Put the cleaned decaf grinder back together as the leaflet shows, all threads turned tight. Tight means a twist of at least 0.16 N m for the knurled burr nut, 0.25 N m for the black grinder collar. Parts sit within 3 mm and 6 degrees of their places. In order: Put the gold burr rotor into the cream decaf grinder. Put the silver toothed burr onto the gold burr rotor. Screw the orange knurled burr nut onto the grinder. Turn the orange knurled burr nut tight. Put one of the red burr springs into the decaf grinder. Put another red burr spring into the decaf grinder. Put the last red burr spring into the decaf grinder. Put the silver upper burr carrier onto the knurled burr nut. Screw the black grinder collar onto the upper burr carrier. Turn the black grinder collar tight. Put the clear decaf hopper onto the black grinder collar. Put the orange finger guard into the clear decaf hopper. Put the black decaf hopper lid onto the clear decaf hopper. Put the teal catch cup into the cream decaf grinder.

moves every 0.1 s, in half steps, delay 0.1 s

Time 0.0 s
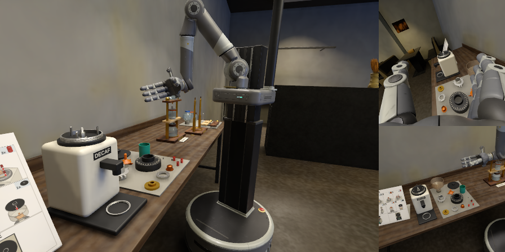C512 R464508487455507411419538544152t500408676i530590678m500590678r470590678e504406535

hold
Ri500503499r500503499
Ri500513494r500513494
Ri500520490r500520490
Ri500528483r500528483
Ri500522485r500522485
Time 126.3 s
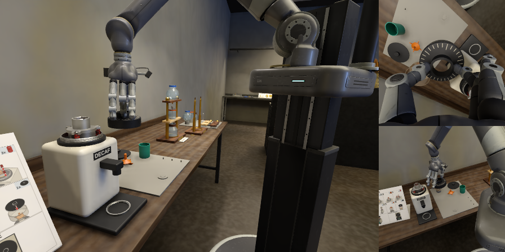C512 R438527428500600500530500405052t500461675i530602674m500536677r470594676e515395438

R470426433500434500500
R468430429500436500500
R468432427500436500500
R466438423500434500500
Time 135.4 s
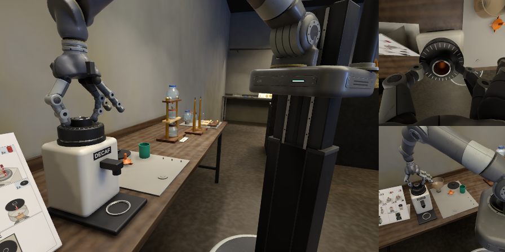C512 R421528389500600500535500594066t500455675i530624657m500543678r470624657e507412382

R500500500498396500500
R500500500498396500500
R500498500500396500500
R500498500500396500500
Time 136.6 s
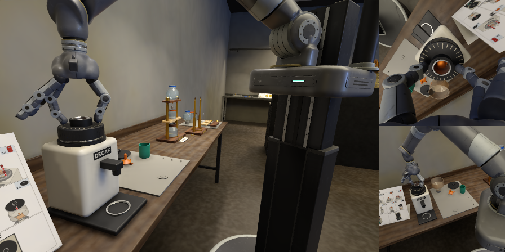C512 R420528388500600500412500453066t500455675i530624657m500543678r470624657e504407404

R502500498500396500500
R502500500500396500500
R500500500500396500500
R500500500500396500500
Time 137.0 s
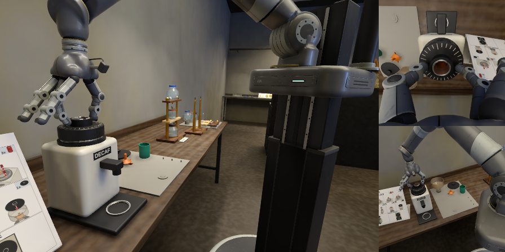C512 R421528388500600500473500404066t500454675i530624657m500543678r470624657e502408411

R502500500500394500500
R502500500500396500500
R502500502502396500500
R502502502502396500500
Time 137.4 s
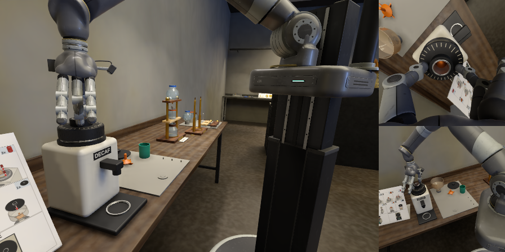C512 R421528388500600499552500414066t500454675i530624657m500543678r470624657e501409418

R500500500500404500500
R500500500500420500500
R500500500500446500500
R500500500500476498500
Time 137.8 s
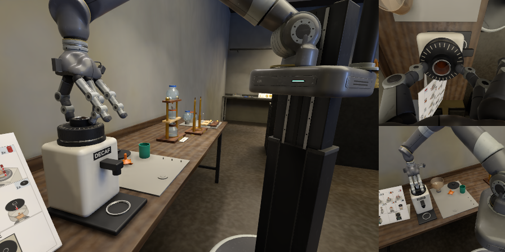C512 R421528388500600500595500470066t500454675i530624657m500543678r470624657e500411423

hold
R500500500500500500500
hold
hold
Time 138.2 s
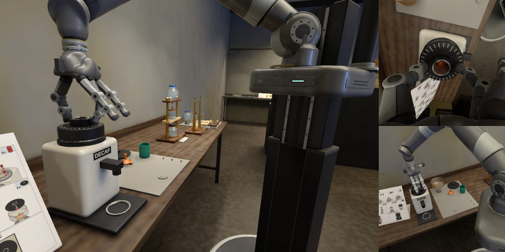C512 R421528388500600500598500481066t500454675i530624657m500543678r470624657e500411423

Rt500507500m500493500
Rt500502500m500496500
Rt500511499i500496503m500484497r500496504
Rt500505500i500501500m500495500r500501500
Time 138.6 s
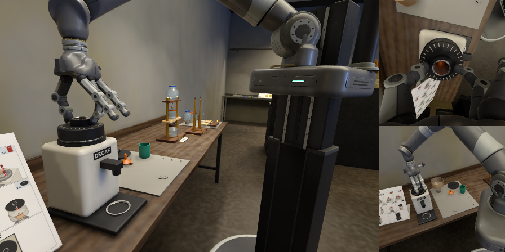C512 R421528388500600500598500481058t500457675i530624657m500539678r470624657e500411423

Rt500503500i500501500
Rt500512498i500497503m500481496r500499501
Rt500522494i500493506m500466488r500495505
Rt500527492i500490508m500460485r500491507
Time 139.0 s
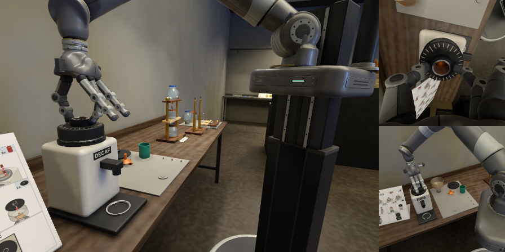C512 R421528388500600500598500481054t500460676i530622660m500536678r470623659e500411423

R500500500500512500500t500529492i500492506m500459485r500491507
R500500498500538500500t500528492i500495504r500492506
R500500498500566500500i500498501r500492505
R500500498500588500500r500492505
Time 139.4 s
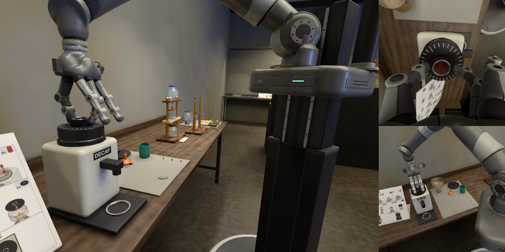C512 R421528388500600500592500462052t500461675i530609670m500536677r470612667e500411422

R500500498500600500500i500499500r500492505e504494482
R500500498500604500500i500495503r500492505
R500500498500606500500i500493504r500493504
R498500500500606500500
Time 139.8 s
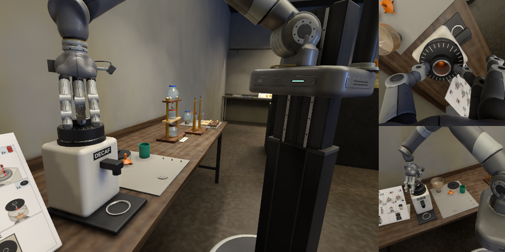C512 R421528388500600500540500408052t500461675i530606671m500536677r470602673e501409418

R498500500500604500500
R498500500500606500500i500496502r500498501
R498500500500606500500
R498500500500604500500
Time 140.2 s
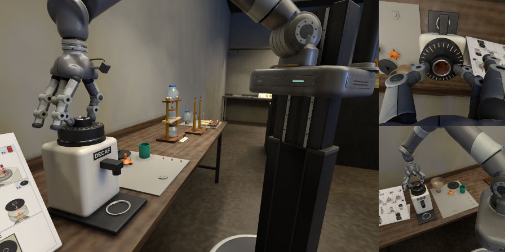C512 R421528388500600500460500408052t500461675i530600674m500536677r470599675e502408411

R498500500500604500500i500497501r500499500
R498500502500604500500
R500500502500606500500
R500500502500606500500i500497501r500497501
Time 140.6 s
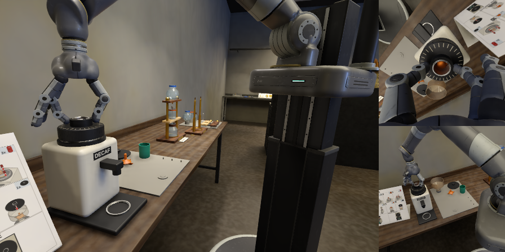C512 R420528388500600500406500465052t500460675i530597675m500536677r470597675e503408405

R500500502500604500500
R500500502500604500500
R500500502500604500500
R500500502500606500500
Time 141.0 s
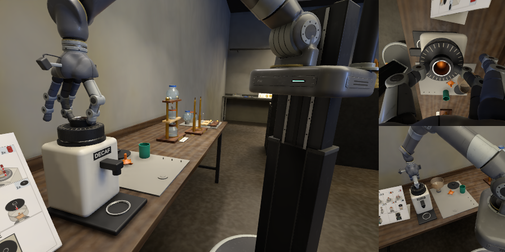C512 R420528388500600499410500544052t500460675i530595676m500536677r470595676e505408397

R502500502500606498500
R502500502500604498500
R502500502500604500500
R502500502500606500500
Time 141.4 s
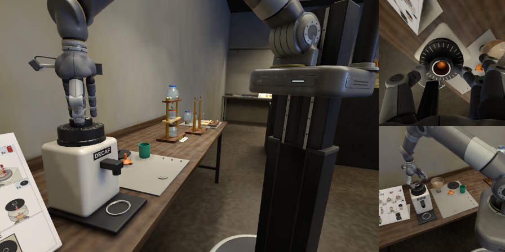C512 R420528389500600500469500595052t500460675i530594676m500536677r470595676e506410390

R502500500500606500500
R502500500500604500500
R502500500500604500500
R502500500500606500500
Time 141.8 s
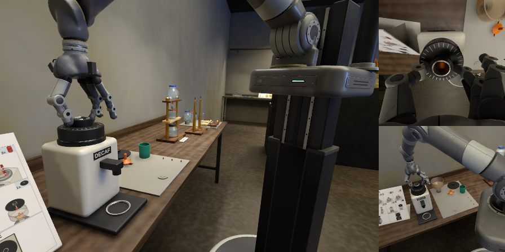C512 R421528389500600500548500588052t500460675i530594676m500536677r470595676e508412381

R502500500500604500500
R502500500500604500500
R502500498500606500500
R502500498500604500500e504522472
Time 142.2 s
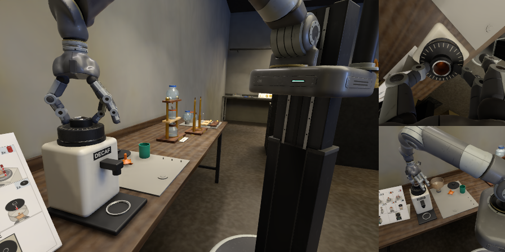C512 R421528389500600500597500525052t500460675i530594676m500536677r470595676e509417373

R502500498500596500500
R502500498500580500500
R502500500500556500500e504524474
R500500500500524500500
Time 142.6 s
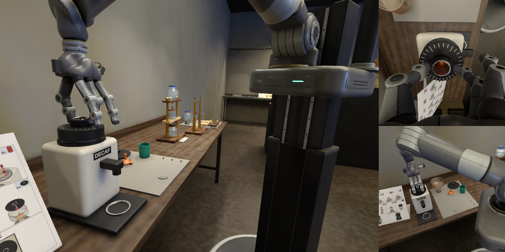C512 R421528388500600500591500460052t500460675i530594676m500536677r470595676e510422367

hold
hold
R502500500500500500500t500516497m500476494
Rt500501500m500497500
Rt500499500m500501500
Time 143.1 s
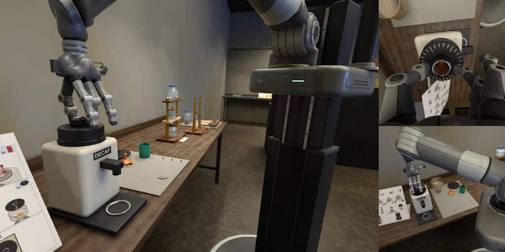C512 R421528388500600500589500454052t500460675i530594676m500536678r470595676e510424365

Rt500498500m500502500
Rt500497500m500503500
Rt500496500i500507497m500506500r500507497
R500500500t500496500i500518490r500517491
Ri500520489r500517490
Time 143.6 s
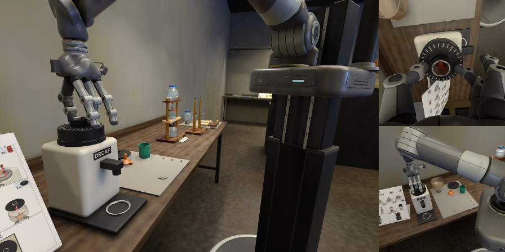C512 R421529388500600500589500454062t500455676i530598675m500541678r470598675e510424365

Rt500499500i500518488r500516489
Ri500513490r500515489
R500500500500482500500i500509492
R500500500500446500500i500506495r500507494
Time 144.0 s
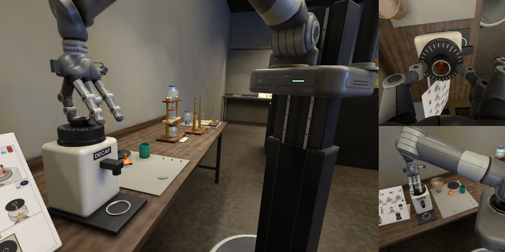C512 R421529388500600500590500456066t500454676i530620661m500543678r470620661e510424365

R500498502500414500500
R500498502500398500500i500502499r500502498
R500500500500394500500
R500500500498394500500
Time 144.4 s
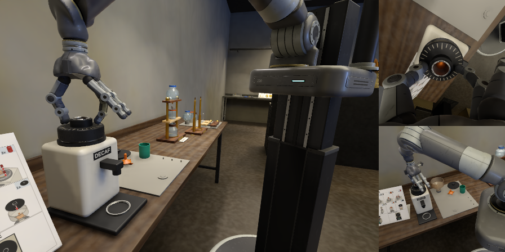C512 R421529389500600500598500521066t500454676i530625657m500543678r470624657e509419370

R500498502498392500500
R500498502500392500500
R500498500500392500500i500502498
R498500498500392500500
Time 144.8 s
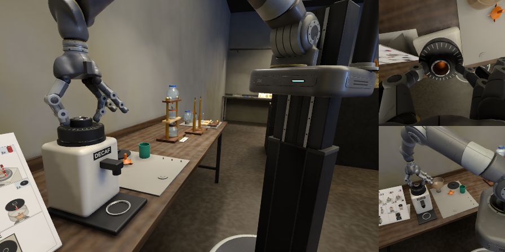C512 R421529389500600500550500586066t500454676i530623658m500543678r470625657e508414378

R498500500500394500500
R500500502498394500500
R498498500498392500500
R500500500500392500500
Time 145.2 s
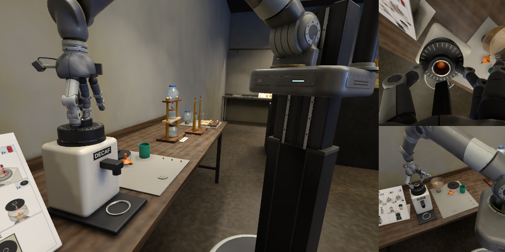C512 R421529389500600500470500595066t500454676i530623659m500543678r470625657e506410387

R500500500500392500500
R500500500500392500500
R498498500500394500500
R500500498500394500500
